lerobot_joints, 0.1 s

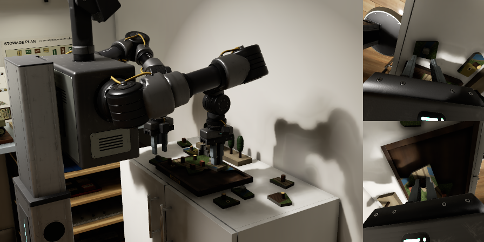R joints 102 6 -113 100 -67 8 95, 484 -54 868, 0 0 -100, -100 2 0, 14. L joints 101 28 -115 131 -69 -5 110, 389 195 855, -1 0 -100, 99 16 -1, 36. Torso joints 689. Base. Camera -432 -1379 1481, 49 83 -28, 86 -51 -3
{"right_j1.pos": 101.7, "right_j2.pos": 6.0, "right_j3.pos": -112.6, "right_j4.pos": 100.4, "right_j5.pos": -67.1, "right_j6.pos": 7.5, "right_j7.pos": 94.7, "right_grip.pos": 13, "left_j1.pos": 101.0, "left_j2.pos": 27.5, "left_j3.pos": -114.9, "left_j4.pos": 131.2, "left_j5.pos": -68.6, "left_j6.pos": -5.0, "left_j7.pos": 110.0, "left_grip.pos": 33, "t1.pos": 689.0, "forward.pos": 0.0, "left.pos": 0.0, "turn_left.pos": 0.0}

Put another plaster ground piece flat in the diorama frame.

{"right_j1.pos": 101.3, "right_j2.pos": 4.3, "right_j3.pos": -112.5, "right_j4.pos": 100.2, "right_j5.pos": -66.6, "right_j6.pos": 7.3, "right_j7.pos": 96.2, "right_grip.pos": 0, "left_j1.pos": 102.3, "left_j2.pos": 29.7, "left_j3.pos": -115.6, "left_j4.pos": 131.9, "left_j5.pos": -68.8, "left_j6.pos": -4.2, "left_j7.pos": 110.3, "left_grip.pos": 33, "t1.pos": 688.6, "forward.pos": 0.0, "left.pos": 0.0, "turn_left.pos": 0.0}
